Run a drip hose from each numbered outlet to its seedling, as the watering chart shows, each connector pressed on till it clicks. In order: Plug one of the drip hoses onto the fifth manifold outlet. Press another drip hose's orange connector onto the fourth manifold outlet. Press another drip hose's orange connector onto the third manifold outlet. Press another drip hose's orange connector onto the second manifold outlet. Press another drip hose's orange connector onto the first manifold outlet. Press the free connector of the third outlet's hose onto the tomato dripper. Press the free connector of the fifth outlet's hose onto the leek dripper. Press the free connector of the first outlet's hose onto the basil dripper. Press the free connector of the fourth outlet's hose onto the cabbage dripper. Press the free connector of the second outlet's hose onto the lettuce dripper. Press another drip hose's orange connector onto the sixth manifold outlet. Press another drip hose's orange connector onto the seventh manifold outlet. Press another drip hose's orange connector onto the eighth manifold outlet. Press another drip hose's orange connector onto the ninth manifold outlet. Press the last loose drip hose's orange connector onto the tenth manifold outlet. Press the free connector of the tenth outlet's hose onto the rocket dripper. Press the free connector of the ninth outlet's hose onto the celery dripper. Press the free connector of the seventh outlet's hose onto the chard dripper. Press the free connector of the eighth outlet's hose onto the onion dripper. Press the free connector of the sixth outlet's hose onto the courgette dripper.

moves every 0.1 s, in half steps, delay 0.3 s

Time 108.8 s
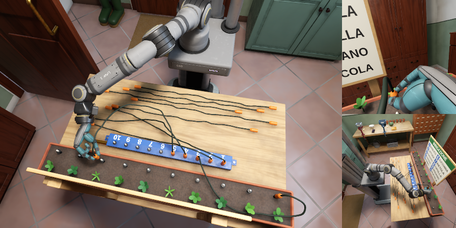C565 R426683295554557439427497432003t513529604i513551605m506538553e485635376

hold
hold
R500500500501500498500
hold
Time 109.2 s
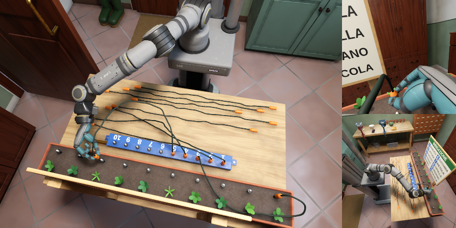C565 R426683295554557439427497432003t513529604i513551605m506538553e485635376

hold
hold
hold
hold
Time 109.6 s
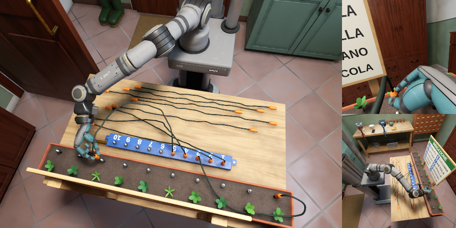C565 R426683295555557439427498432003t513529604i513551605m506538553e484635376

hold
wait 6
R502510501495500493500
R504520500489500486500
R504532502489500486500
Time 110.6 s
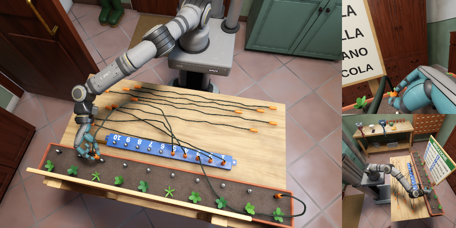C565 R426683295555557439427498432003t513529604i513551605m506538553e484635376

R504536502
R502532501
R500524500
R500514500
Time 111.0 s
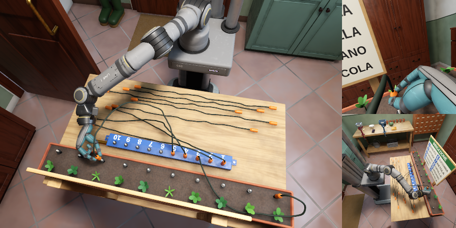C565 R426686295558551437427499432003t513529604i513551605m506538553e483638377

hold
hold
Rt501512496i502489496
Rt501514495i502486495
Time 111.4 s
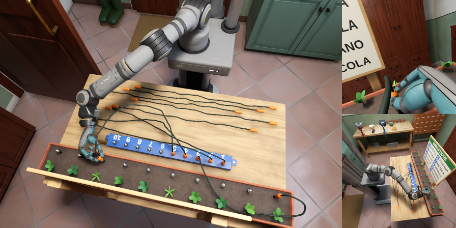C565 R426690295559550436427499432003t513529604i513551605m506538553e482640377

Rt502516494i503484494
Rt502518493i503483494
R500502500t502524490i504478490
R502510501495500504500t504530484i506471484
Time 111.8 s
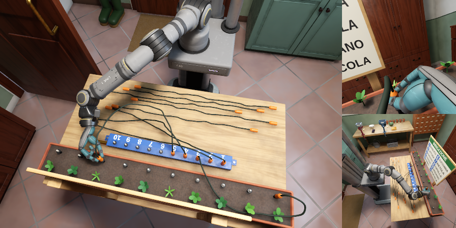C565 R426690295559550436427499432002t513529604i513550605m506538553e482640377

R503522504490500511500t504531484i506470484
R502532505488500514500t504531483i506470483e504516493
R502536505491500513500
R503534504
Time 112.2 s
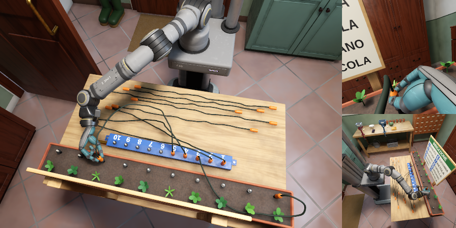C565 R426691295558550435427497432001t513530604i514550605m506538553e482640377

R501528503t502529484i507468482
R500512500507500495500
R498504499514500487500
R498502499
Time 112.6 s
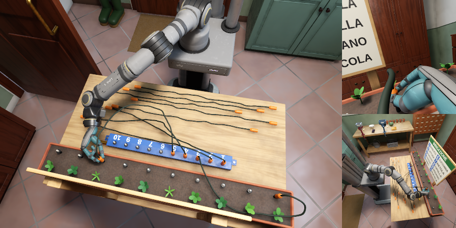C565 R427693295555549432427488432000t517533603i513552606m506538553e482642376

hold
hold
hold
Rt502522489i505474488
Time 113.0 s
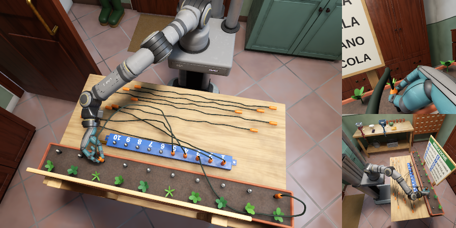C565 R426693295557549435427495432000t516532603i513552606m506538553e482642376

Rt500508497i501491497
Rt500499500i500501500
R499504502503500499500t500499500i500501500
Rt500498500i500501500
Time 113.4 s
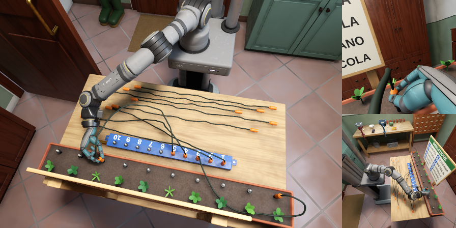C565 R426693295557549435427495432000t515532603i513552606m506538553e482642376

Ri500501500
Rt499494500i500504499m500500501
R500500500t498493500i500504499m500501503
Rt498494501i500503500m500499505
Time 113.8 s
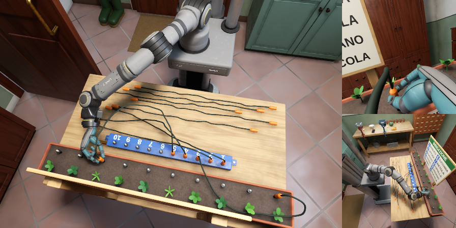C565 R426693295558550435427496432004t516530604i513554606m506538553e482642376

Rt498497501i499500500m500500505
Ri500499500m500500505
Rt499499500
hold
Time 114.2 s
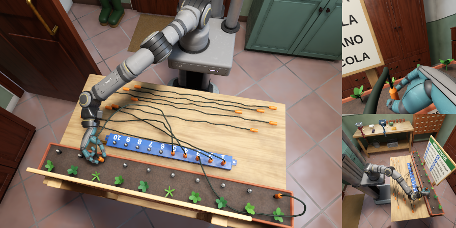C565 R426693295558550435427496432012t514523604i513558605m506538556e482642376

R499498502m499500501
R495496504
R482482522m500499501
R466466541501500503500
R454444555505498507500
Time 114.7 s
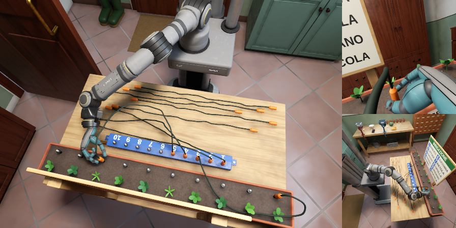C565 R426693295558550435427496432013t513522604i513557605m506538560e482642376

R452424559507496513500m500499501
R462404557514494521500
R473392553519492530500
R488400559522490536500
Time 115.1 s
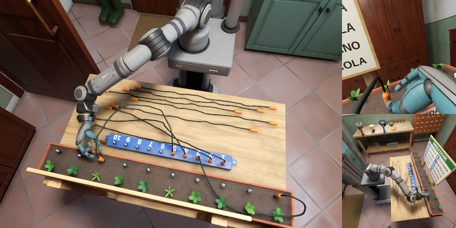C565 R422689301557551436427496432013t513522604i513557605m505537561e480639378

R498420564525488540500
R506448575525488540500
R511468580526488541500e550450499
R514482586527488539500
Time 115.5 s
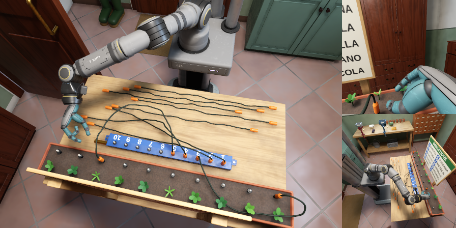C565 R416672311550566444431491428012t513522604i513557605m505536562e482629381

R518492588527486539500
R520496589526486541500
R521500587526488541500
R518506583526488541500
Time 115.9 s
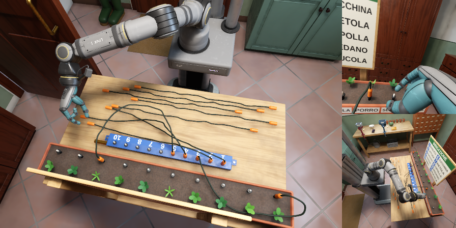C565 R417666325536583458438487422012t513522604i513557605m505536562e490619381

R518514579527488539500
R516524569527488539500
R515534559526488541500e550490494
R513546549526488541500e547500488
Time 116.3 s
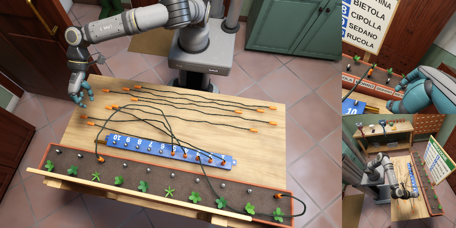C565 R419666340516595473447485416012t513522604i513557605m505536562e500612382

R510558541526488541500e544508484
R509570531526488541500e540516480
R508580524526488541500e536524474
R507588517526488541500e533534467
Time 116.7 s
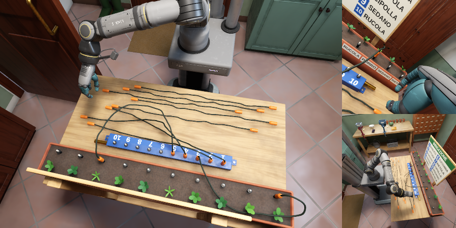C565 R421671352494599488457486411012t513522604i513557605m505536562e508609382

R507596513527488539500e531546462
R508604511526490538500e529562456
R506606510524490537500e526578453
R504604509520492531500e522588453
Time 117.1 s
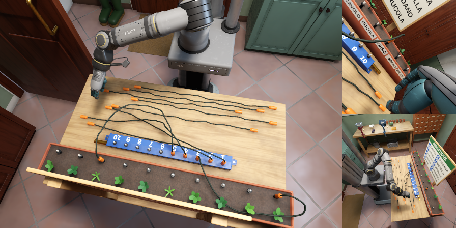C565 R422684357471596501466491406012t513522604i513557605m505536562e514613378

R502596505516494526500
R501566503510496516500
hold
hold
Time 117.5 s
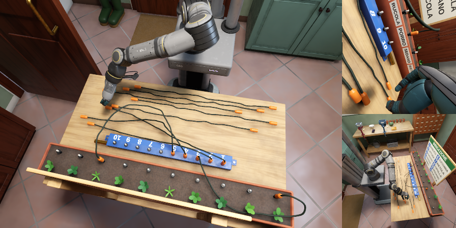C565 R422702359451586512474498404012t513522604i513557605m505536562e519625370

hold
hold
R495518504500486500500
R491536509500474500500
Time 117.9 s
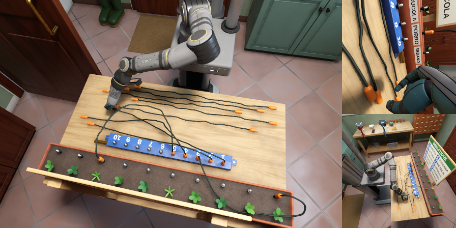C565 R422710359444582514475500403012t513522604i513557605m505536562e520633367

R486550511500472500500
R485550508500480500500
R490540506500498500500
R497528505500514500500
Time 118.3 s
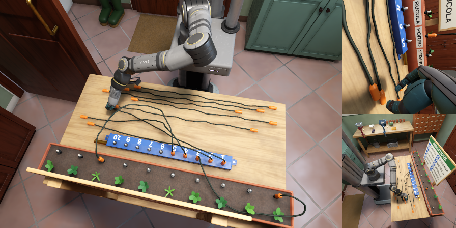C565 R422713360443582509484500401012t513522604i513557605m505536562e518635366

R504516506500528500500e521506498
R508508506500534500500e532498499
R506504505500526500500
Rt500501500i500499500
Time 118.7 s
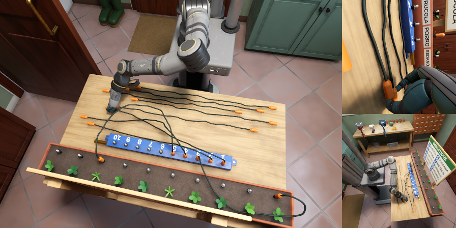C565 R420720361443582509484500401012t513522604i513557605m505536562e513640365

R501502503500506500500t501509498i501491498m500500499
Rt502516495i503483495m500500497
Rt502518494i503481494
Rt501510497i501490497m500500497
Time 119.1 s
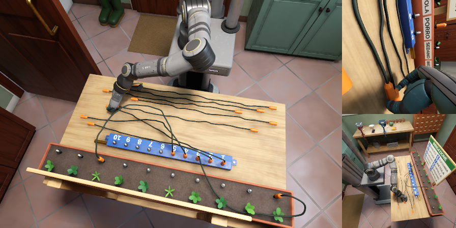C565 R421721362445582517471500404012t512522604i513558605m505536562e517640365

Rt500502500i500497499m500500497
Rt500494502i499505501
Rm500500498
Rm500500501
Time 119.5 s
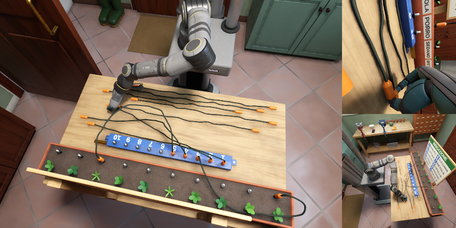C565 R421721362445582517470500405002t513529603i513551604m505537559e517640365

hold
Rm500500503
Rm500500503
hold
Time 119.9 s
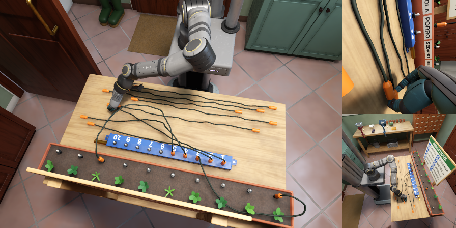C565 R421721362445582517470500405007t512525604i513555605m506536557e517640365

hold
R501496498
R502494496
R502494496
Rt500498500i500501500m500500502
R500502500
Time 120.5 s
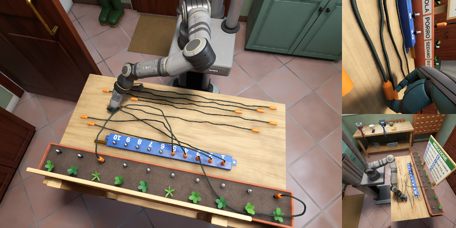C565 R421721362445582517470500405009t512525604i513555605m506536561e517640365

R500504500
R500506500
hold
hold
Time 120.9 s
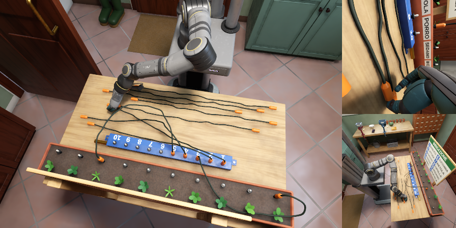C565 R422720362445582517470500405011t513523604i513557605m506536562e518639365

hold
hold
Ri500500501
hold
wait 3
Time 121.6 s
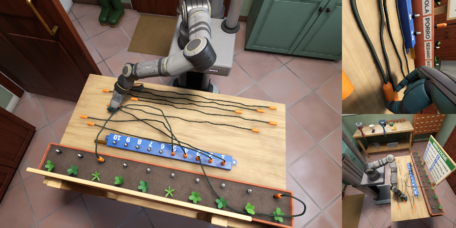C565 R422721362445582517470500405012t512522604i513557605m506536562e518640365

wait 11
Ri500501499
hold
hold
hold
Ri500500501
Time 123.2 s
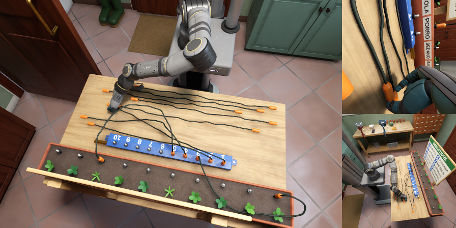C565 R422721362445582517470500405012t512522604i513557605m506536562e518640365

hold
hold
hold
hold
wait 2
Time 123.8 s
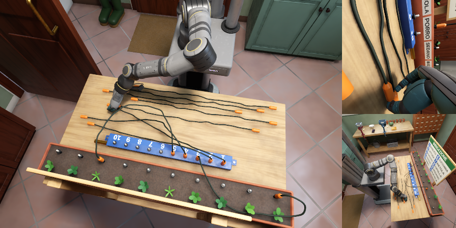C565 R422721362445582517470500405012t512522604i513556605m506536562e518640365

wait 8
Rt501500501
hold
hold
hold
hold
Rt501499500
hold
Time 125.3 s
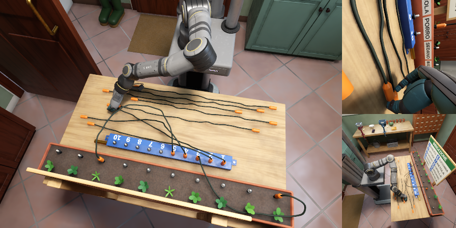C565 R422721362445582517470500405011t512522605i513557606m506536562e518640365

Ri500500499
hold
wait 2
Rt502499500i500500501
hold
